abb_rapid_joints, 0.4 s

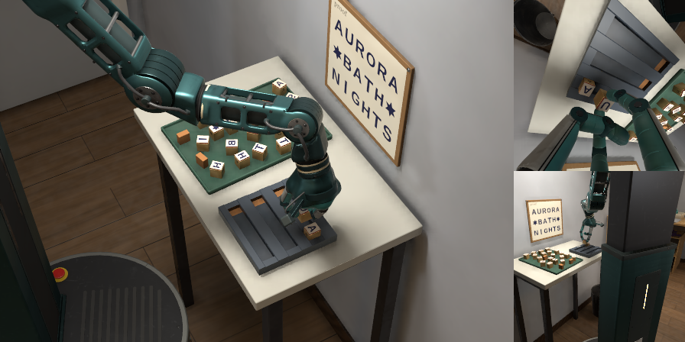R joints 18 32 57 -19 -71 -126, 542 -156 73, -6 24 -97, -37 90 24, 32, tips 0 30 107, 19 11 157, -19 11 157. Torso joints 791. Base. Camera 391 -1190 1357, 4 67 -74, 100 -8 -2
MoveAbsJ [18.1,32.0,56.7,-19.5,-70.7,-126.2], vmax, fine, tool0;
g_MoveTo 32.2;
Set_thumb [0.0,29.7,106.5];
Set_index [19.1,11.0,157.3];
Set_middle [-18.7,10.8,156.8];
Set_torso [791.3];
Set_base [0.0,0.0,0.0];

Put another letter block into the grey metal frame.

MoveAbsJ [18.2,38.2,41.4,-20.0,-64.5,-125.6], vmax, fine, tool0;
g_MoveTo 17.3;
Set_thumb [0.0,29.8,105.8];
Set_index [8.5,4.2,153.2];
Set_middle [-8.1,5.0,153.1];
